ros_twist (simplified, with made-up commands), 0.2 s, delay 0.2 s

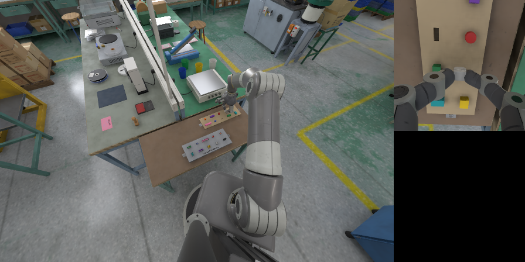R 715 191 60, 1 0 -100, 70 72 0, 12, tips 0 -19 175, 30 107 169, 0 17 177, -30 108 170. Base. Head 20 60. Camera 3 180 884, 47 17 -87, 34 -94 0

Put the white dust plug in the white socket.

twist: {linear: {x: -0.236, y: -0.012, z: 0.029}, angular: {x: 0.00, y: 0.00, z: 0.00}}
gripper: {position: 0.000}
thumb: {thumb_x: 0.000, thumb_y: 0.000, thumb_z: 0.000}
index: {index_x: 0.000, index_y: -0.018, index_z: 0.007}
middle: {middle_x: 0.000, middle_y: 0.000, middle_z: 0.000}
ring: {ring_x: 0.000, ring_y: -0.006, ring_z: 0.005}
cmd_vel: {linear: {x: 0.000, y: 0.000}, angular: {z: 0.00}}
head: {pan: 0.00, tilt: 0.00}
